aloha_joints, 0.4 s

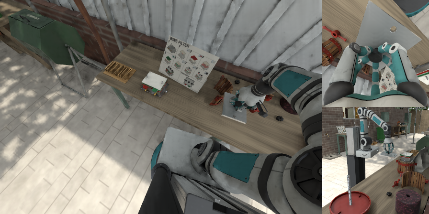R joints 20 -14 135 -2 51 -79, 390 -127 250, 13 -8 -99, 50 87 -1, 30, tips 0 -23 146, 23 -8 147, 14 19 146, -13 19 146, -22 -7 146. Torso joints 614. Base. Camera 0 204 778, 42 13 -90, 29 -96 0
[0.346, -0.251, 2.360, -0.040, 0.887, -1.376, 0.19, 0.000, -0.023, 0.146, 0.023, -0.008, 0.147, 0.014, 0.019, 0.146, -0.013, 0.019, 0.146, -0.022, -0.007, 0.146, 0.614, 0.000, 0.000, 0.000]

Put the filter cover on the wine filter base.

[0.085, -0.221, 2.326, -0.001, 0.921, -1.391, 0.10, 0.000, -0.004, 0.135, -0.006, 0.002, 0.128, -0.002, -0.003, 0.129, 0.003, -0.005, 0.129, 0.005, 0.000, 0.129, 0.614, 0.000, 0.000, 0.000]
